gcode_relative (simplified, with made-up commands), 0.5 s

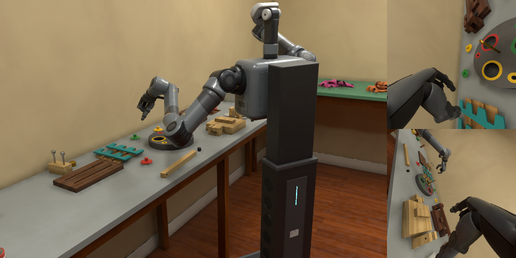R 507 -268 259, 52 25 -82, 15 91 38, 69, tips 17 -13 122, 29 101 125, 6 44 75, -13 40 67. L 475 472 191, 10 47 -88, -98 17 -2, 22, tips 17 -20 123, 26 -73 125, 6 -44 75, -13 -40 67. Base. Camera -1303 942 712, 88 -37 -31, -40 -92 -4

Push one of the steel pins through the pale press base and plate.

T1 G91 G1 X0.0 Y0.0 Z0.0 A0.0 B0.0 C0.0 S68.5
T2 G91 G1 X-25.5 Y117.7 Z1.3 A2.0 B-1.5 C6.9 S22.0
